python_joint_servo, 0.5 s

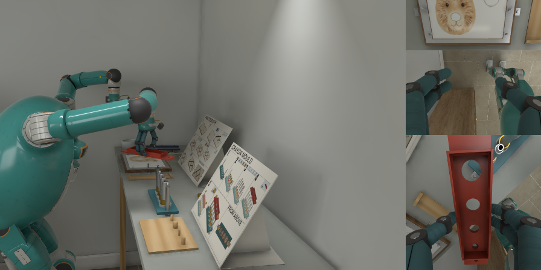R joints 120 44 -73 102 -76 92 36, 440 -9 986, 0 1 -100, -67 -74 0, 46, tips 0 -32 145, 12 32 146, -12 32 147. L joints 114 119 -66 133 -60 98 -47, 303 360 1045, 0 -1 -100, 0 -100 1, 70, tips 0 44 146, 12 -43 147, -12 -43 147. Torso joints 415. Camera 304 -1698 1392, 21 96 -19, 98 -21 4
right.servo_j([2.098, 0.774, -1.280, 1.777, -1.328, 1.608, 0.636])
right.gripper.move(0.046)
right.move_thumb(0.000, -0.032, 0.145)
right.move_index(0.012, 0.032, 0.146)
right.move_middle(-0.012, 0.032, 0.147)
left.servo_j([1.981, 2.083, -1.154, 2.320, -1.042, 1.708, -0.818])
left.gripper.move(0.070)
left.move_thumb(0.000, 0.044, 0.146)
left.move_index(0.012, -0.043, 0.147)
left.move_middle(-0.012, -0.043, 0.147)
torso.move(0.415)

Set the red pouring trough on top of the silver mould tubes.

right.servo_j([2.071, 1.124, -1.278, 2.031, -1.257, 1.595, 0.977])
right.gripper.move(0.031)
right.move_thumb(0.000, -0.010, 0.139)
right.move_index(0.012, 0.015, 0.142)
right.move_middle(-0.012, 0.014, 0.143)
left.servo_j([1.981, 2.083, -1.154, 2.321, -1.043, 1.709, -0.817])
